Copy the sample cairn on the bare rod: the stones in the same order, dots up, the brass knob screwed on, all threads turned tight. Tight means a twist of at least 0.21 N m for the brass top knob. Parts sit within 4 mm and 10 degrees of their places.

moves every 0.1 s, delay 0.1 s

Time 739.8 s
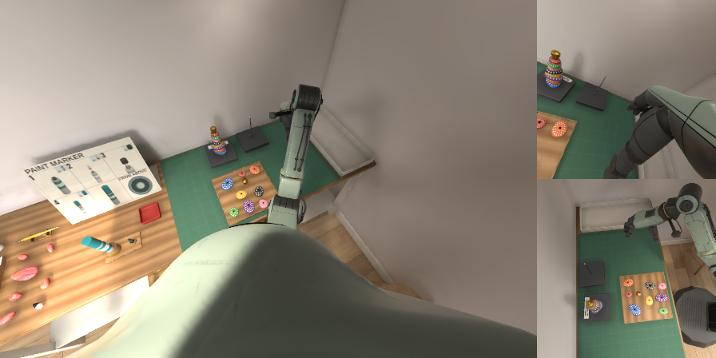C558 R518643403500600500486500599115t519487648i527625649m505626650r484626645e513640309

hold
Rm500498500
Ri497500500m500477498r500488501
Ri495500500m501448482r500451492
Ri493500499m502436455r502430465
Rm502454450r503441438
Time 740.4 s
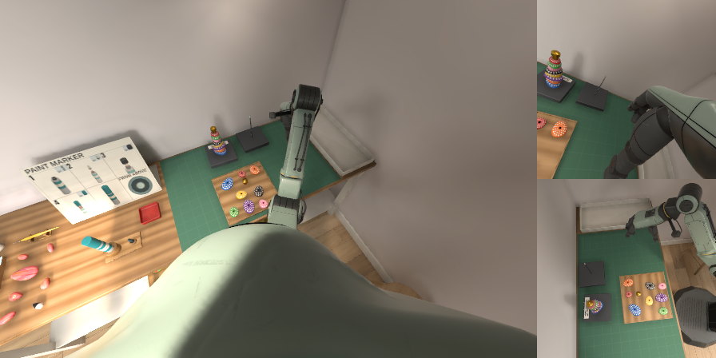C558 R518643403500600500486500599092t519487648i522623649m506572630r483575635e513640309

Rm502480465r504473445
Rm501496486
Rm500498492r500500491
Rm500500494
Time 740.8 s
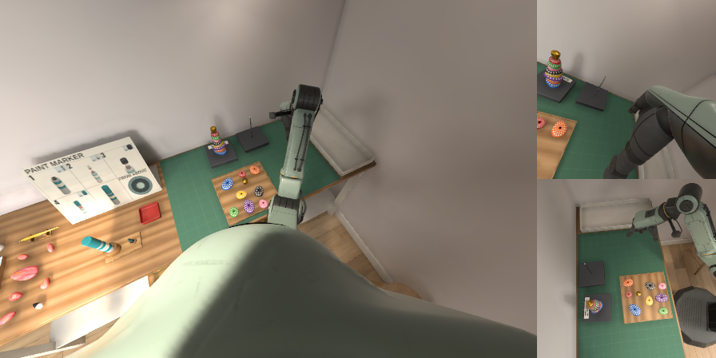C558 R518643403500600500486500599081t520487647i520621650m508553594r487549580e513640309

B500500497
B500500491
B500500482
B500500473
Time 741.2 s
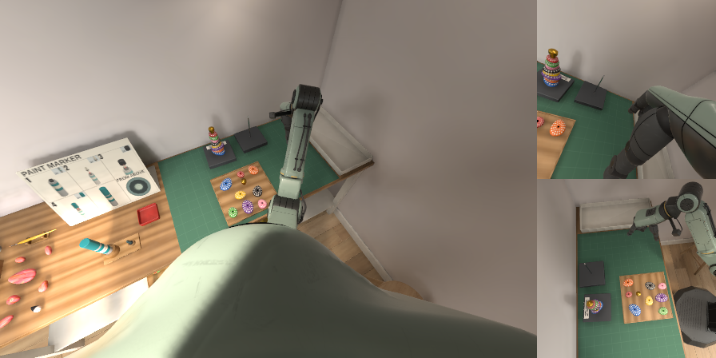C558 R518643403500600500486500599081t520487647i520621650m508553590r487548580e513640309

R502500500 B500500464
B500500457
B500500450
B500500445
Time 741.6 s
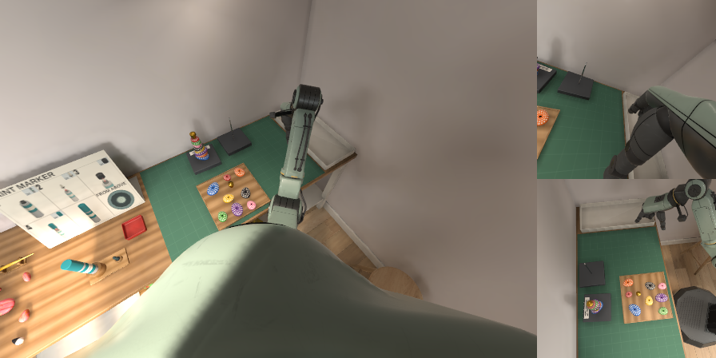C558 R518643403500600500486500599081t520487647i520621650m508553590r487548580e513640309

R501500499 B500500441
B500500439
B500500436
B500500436
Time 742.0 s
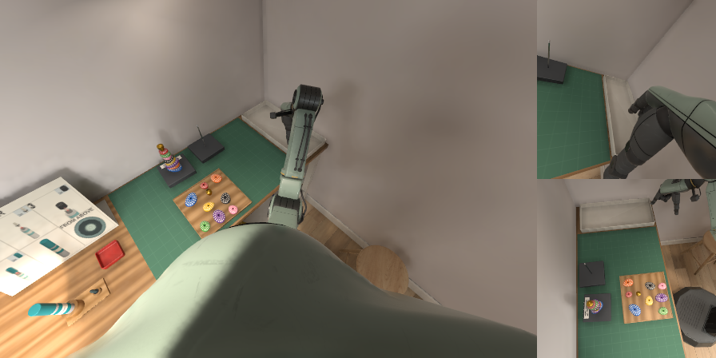C558 R518643402500600500486500599081t520487647i520621650m508553590r487548580e513640309

B500500437
R500499500 B500500440
B500500443
B500500447
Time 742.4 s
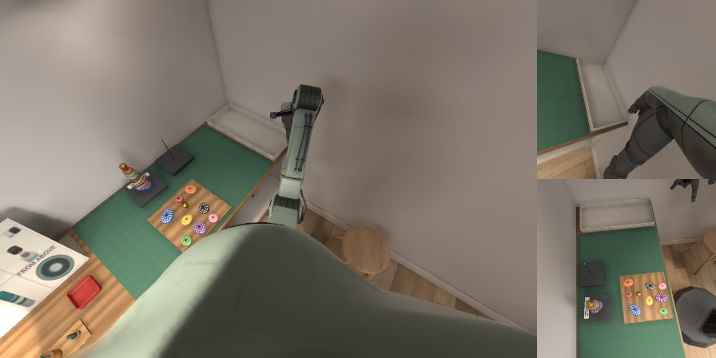C558 R518643403500600500486500599081t520487647i520621650m508553590r487548580e513640309

R499500500 B500500453
B500500460
B500500468
R499500500 B500500476
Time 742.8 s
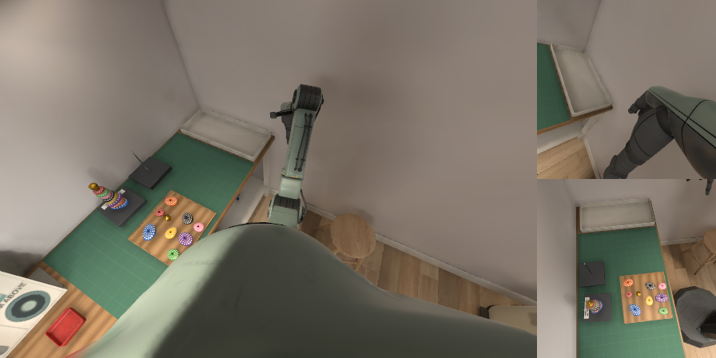C558 R518643403500600500486500599081t520487647i520621650m508553590r487548580e513640309

B500500485
R498500500
B506500504
B518500516
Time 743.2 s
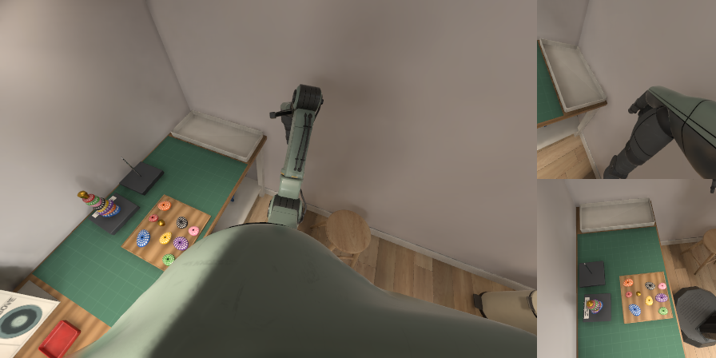C557 R518642403500600500486500599081t520487647i520621650m508553590r487548580e512640310

B531501529
R497503505 B541501539
B548502543
R498501502 B551502547
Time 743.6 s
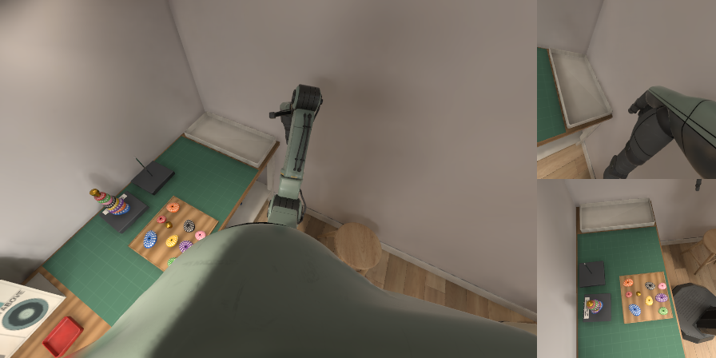C558 R517643402500600500486500599081t520487647i520621650m508553590r487548580e512640308

B550502546
B545502541
B537501534
B526501523
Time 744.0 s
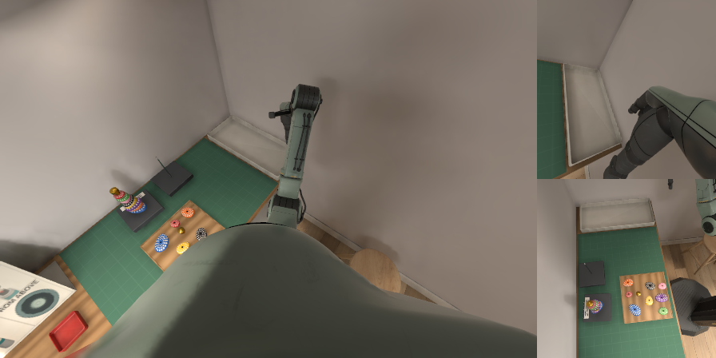C558 R517643402500600500486500599081t520487647i520621650m508553590r487548580e513640308

R502499497 B513500512
R503498496
hold
hold
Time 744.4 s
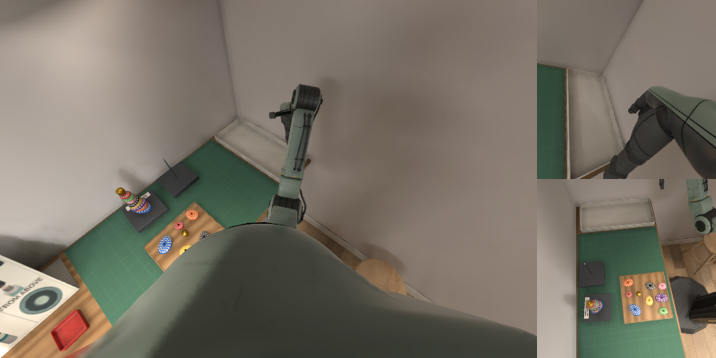C558 R518642403500600500486500599081t520487647i520621650m508553590r487548580e513640309

hold
hold
hold
hold
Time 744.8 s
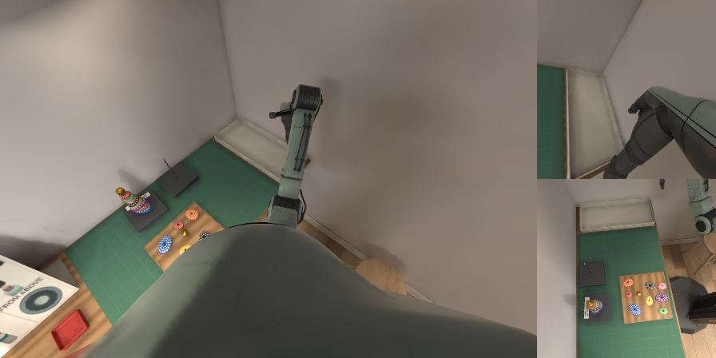C558 R518643402500600500486500599081t520487647i520621650m508553590r487548580e513640308

R495502495500502501500t500501500i499500500
R487506491500504502500t500504501i500497500
R476512486500507503500t500507501i500494500
R468515480500510504500t500509501i500491500
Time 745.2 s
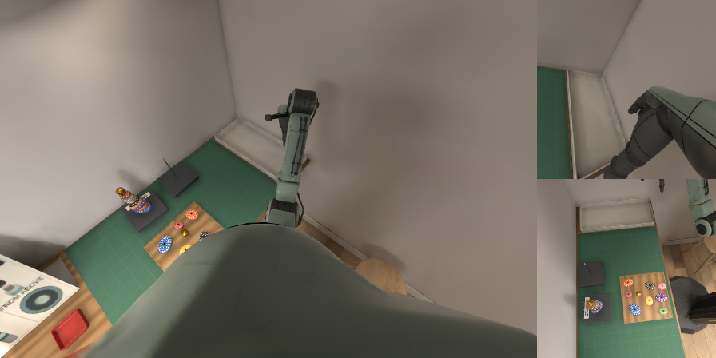C558 R512646399497600500493500600075t520491648i520617650m508553590r487548580e509644304

R463517475500511504500t500510501i500490500
R461518473500512505500t500510500i500490500
R461519473500512506500t500511500i500490500
R461520473500512505500t500510500i500496500
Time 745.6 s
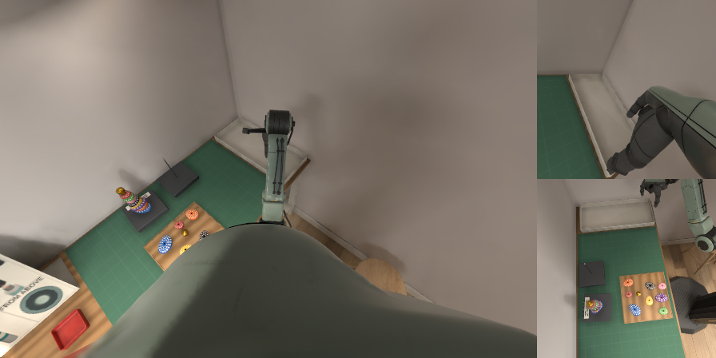C558 R495653387489599502511499599055t520504649i520604650m508553590r487548580e500653290

R460520473500512505500t500508500i500496500
R460519473500512506500i501493500m500500499r500500499
R461519472501512506500t500498500i500499500m500499500r499500500
R461520471502511505500t499500500i499500500r500500501
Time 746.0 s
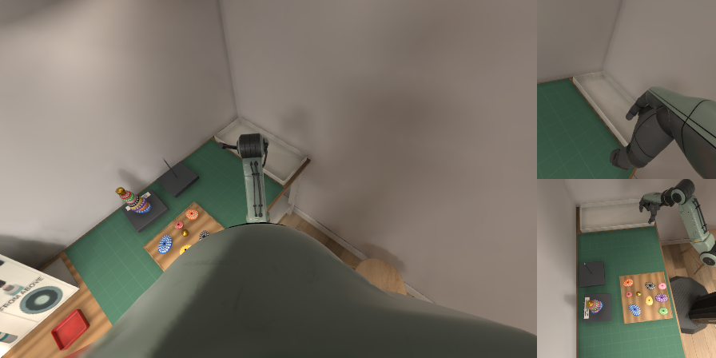C558 R477662375482598506530500595045t520511649i520598650m508553589r487548579e494659274

R461520471501511505500t499501500i499502500m500500501r500500501
R462520472501511505500t500503500
R462520471502511505500
R461519470503511506500
